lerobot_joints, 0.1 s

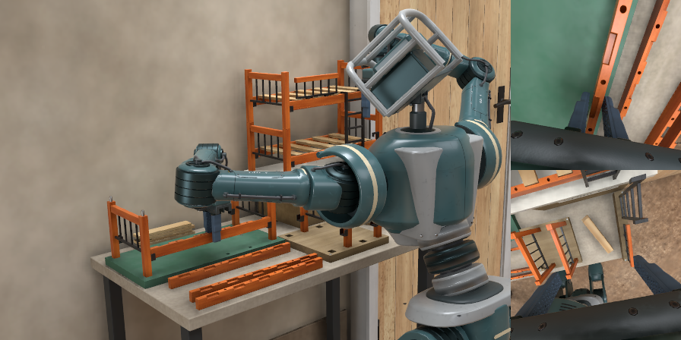R joints 142 48 -97 103 -46 112 -118, 328 -209 1121, -1 0 -100, 0 -100 0, 110. L joints 109 69 -107 112 -83 88 -48, 412 324 855, 0 0 -100, -100 0 0, 21. Torso joints 256. Base. Camera -951 1209 1406, 78 -59 -23, -61 -79 -4
{"right_j1.pos": 142.2, "right_j2.pos": 47.6, "right_j3.pos": -97.1, "right_j4.pos": 103.5, "right_j5.pos": -46.4, "right_j6.pos": 111.6, "right_j7.pos": -117.7, "right_grip.pos": 100, "left_j1.pos": 108.9, "left_j2.pos": 68.7, "left_j3.pos": -106.5, "left_j4.pos": 111.9, "left_j5.pos": -83.3, "left_j6.pos": 88.4, "left_j7.pos": -47.7, "left_grip.pos": 19, "t1.pos": 256.1, "forward.pos": 0.0, "left.pos": 0.0, "turn_left.pos": 0.0}

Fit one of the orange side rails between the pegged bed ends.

{"right_j1.pos": 142.3, "right_j2.pos": 47.6, "right_j3.pos": -97.0, "right_j4.pos": 103.4, "right_j5.pos": -46.4, "right_j6.pos": 111.6, "right_j7.pos": -117.7, "right_grip.pos": 100, "left_j1.pos": 108.9, "left_j2.pos": 68.7, "left_j3.pos": -106.5, "left_j4.pos": 111.9, "left_j5.pos": -83.3, "left_j6.pos": 88.4, "left_j7.pos": -47.7, "left_grip.pos": 24, "t1.pos": 256.1, "forward.pos": 0.0, "left.pos": 0.0, "turn_left.pos": 0.0}
